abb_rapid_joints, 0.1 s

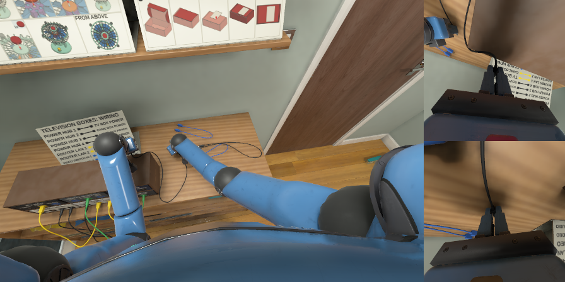R joints -33 31 45 -1 -50 3, 597 113 18, 37 22 -90, -51 86 0, 10. L joints 6 3 124 -4 -102 8, 503 275 228, 42 11 -90, -26 96 0, 9. Torso joints 742. Base. Camera 98 -11 873, 52 -9 -85, -17 -99 0
T_ROB_R: MoveAbsJ [-32.7,31.0,44.8,-1.1,-50.5,2.8], vmax, fine, tool0;
T_ROB_R: g_MoveTo 9.6;
T_ROB_L: MoveAbsJ [5.9,3.1,124.4,-4.0,-102.0,7.6], vmax, fine, tool0;
T_ROB_L: g_MoveTo 9.3;
Set_torso [741.8];
Set_base [0.0,0.0,0.0];

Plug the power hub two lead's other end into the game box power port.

T_ROB_R: MoveAbsJ [-32.8,29.3,50.0,-1.4,-54.0,3.7], vmax, fine, tool0;
T_ROB_R: g_MoveTo 0.0;
T_ROB_L: MoveAbsJ [5.9,3.0,124.5,-4.1,-102.0,7.6], vmax, fine, tool0;
T_ROB_L: g_MoveTo 0.0;
Set_base [0.0,-0.1,0.0];
